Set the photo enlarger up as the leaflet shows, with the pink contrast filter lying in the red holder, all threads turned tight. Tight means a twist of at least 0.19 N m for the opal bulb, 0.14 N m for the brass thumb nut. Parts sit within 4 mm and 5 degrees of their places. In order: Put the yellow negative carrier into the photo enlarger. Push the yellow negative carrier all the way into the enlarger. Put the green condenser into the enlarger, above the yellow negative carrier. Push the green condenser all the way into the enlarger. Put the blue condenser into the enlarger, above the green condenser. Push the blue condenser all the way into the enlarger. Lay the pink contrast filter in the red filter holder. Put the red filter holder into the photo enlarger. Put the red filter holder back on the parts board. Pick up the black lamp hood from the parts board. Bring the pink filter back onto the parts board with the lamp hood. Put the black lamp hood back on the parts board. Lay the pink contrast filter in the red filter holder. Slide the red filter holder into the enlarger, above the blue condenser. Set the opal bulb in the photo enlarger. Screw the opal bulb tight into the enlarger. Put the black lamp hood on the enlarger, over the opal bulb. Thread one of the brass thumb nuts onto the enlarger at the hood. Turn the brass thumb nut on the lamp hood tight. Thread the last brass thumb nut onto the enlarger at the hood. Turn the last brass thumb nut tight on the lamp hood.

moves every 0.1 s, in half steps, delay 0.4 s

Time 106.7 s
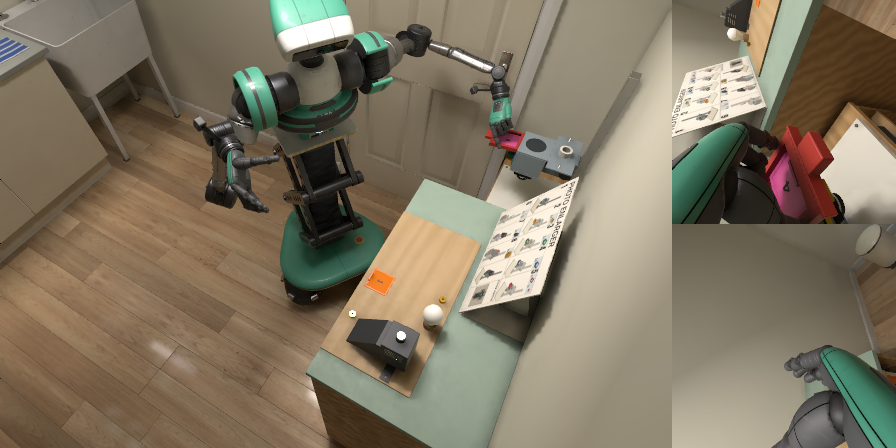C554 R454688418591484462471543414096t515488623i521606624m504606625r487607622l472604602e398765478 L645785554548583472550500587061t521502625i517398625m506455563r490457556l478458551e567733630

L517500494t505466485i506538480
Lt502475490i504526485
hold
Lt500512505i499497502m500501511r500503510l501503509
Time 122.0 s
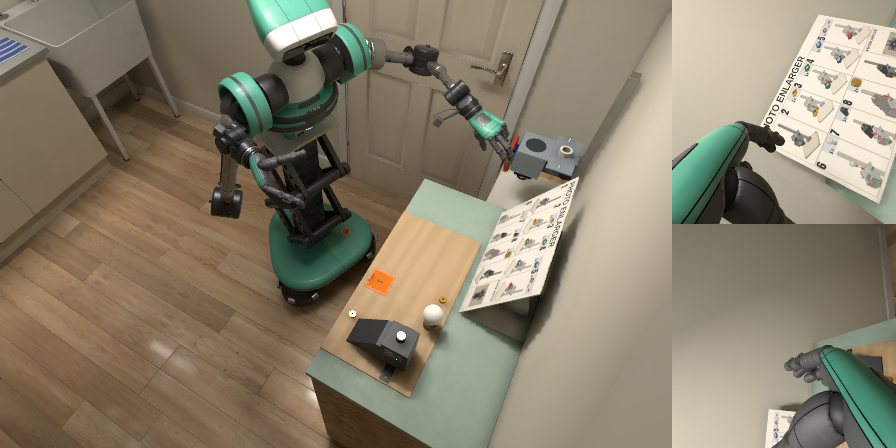C554 R472688421597484484492543410096t515488623i521606624m504606625r487607622l472604602e403765467 L615746493549585479465541584096t515513623i523394624m506394625r490460566l478461559e571737605

L494500487487494506500
L490502482478490513500e492532489
L491504479469484518500e486546484
L491508479460478523500e479558481
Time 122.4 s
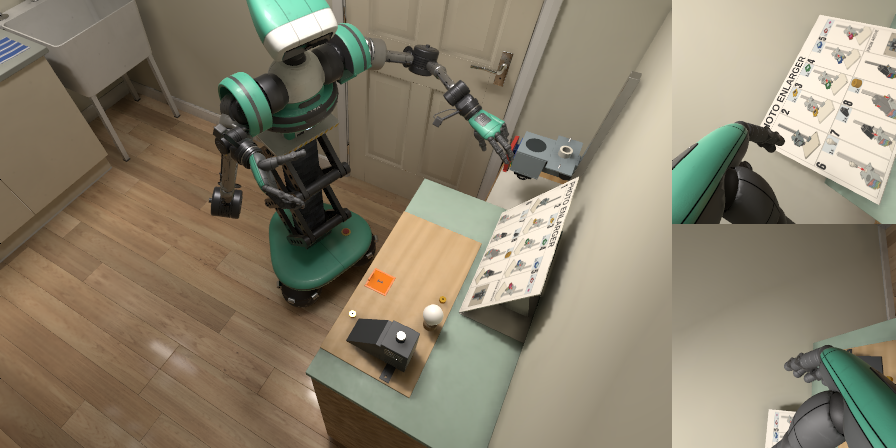C554 R472688421597484484492543410096t515488623i521606624m504606625r487607622l472604602e403765467 L615746493549584479464542583096t515513623i523394624m506394625r490460566l478461559e571737605

L497508481452472527500e472564482
L503512492445466534500e462574484
L513518508440460538500e451580487
L524526528436454539500
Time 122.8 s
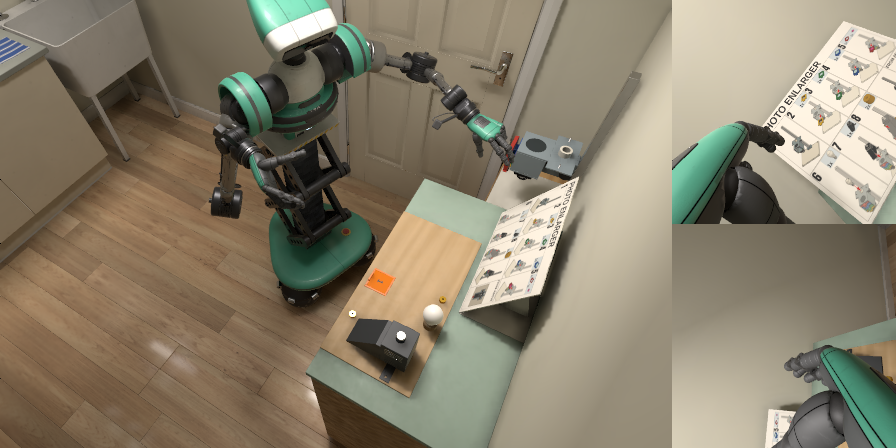C554 R472688421597484484492543410096t515488623i521606624m504606625r487607622l472604602e403765467 L613747488542584466450553568096t515513623i523394624m506394625r490460566l478461559e568746602

L537538550434448541500
L548550576434442539500e417582504
L552562602434438537500e408574511
L551572626437436531500e400566518
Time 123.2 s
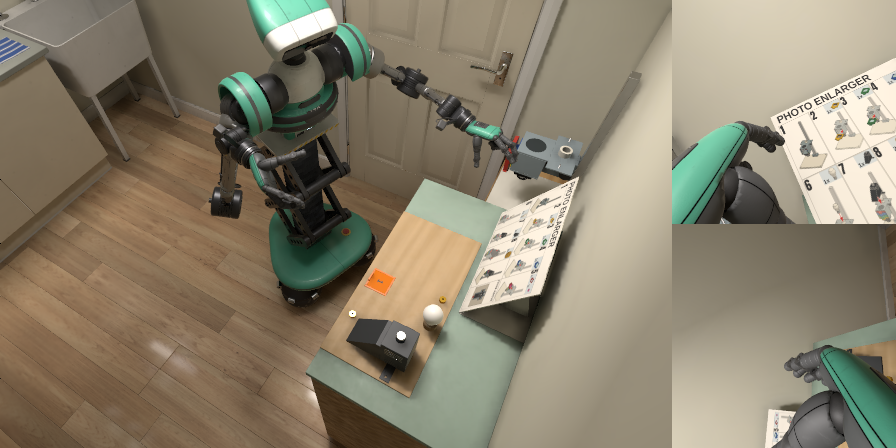C554 R472688421597484484492543410096t515488623i521606624m504606625r487607622l472604602e403765467 L615750489534575442422556527096t515513623i523394624m506394625r490460566l478461559e559762600

L545578648444434526500e398556520
L536582661453434519500e400544522
L523578663460438512500e404532521
L512570655469444508500e412522520
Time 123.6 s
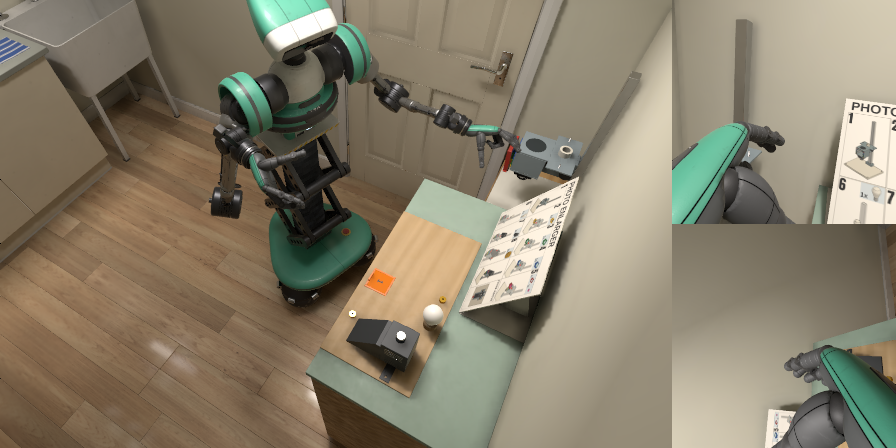C554 R472688421597484484493543410096t515488623i521606624m504606625r487607622l472604602e403765467 L625762508544554428411532469096t515513623i523394624m506394625r490460566l478461559e540777602

L502560640475452503500e425514516
L495546617482460501500e439508514
L491534588488470500500e456504508
L494518554494482499500e473502504
